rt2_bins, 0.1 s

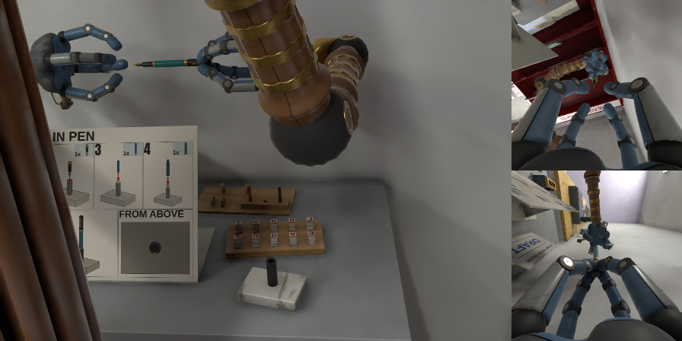R 654 -68 362, -11 99 1, 69 7 72, 9, tips 0 -15 178, 13 0 178, 0 13 179, -15 0 178. L 637 129 366, 10 -99 0, 90 9 -42, 46, tips 0 33 179, 32 0 179, 0 -33 179, -32 0 179. Base. Camera -423 -435 674, 86 23 -45, 22 -97 -7

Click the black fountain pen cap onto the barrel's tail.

0 125 115 129 113 125 130 255 128 128 128 128 128 128 128 128 128 128 128 128 127 131 128 128 128 128 195 128 128 128 128 128 128 128 128 128 128 128 128 128 128 128
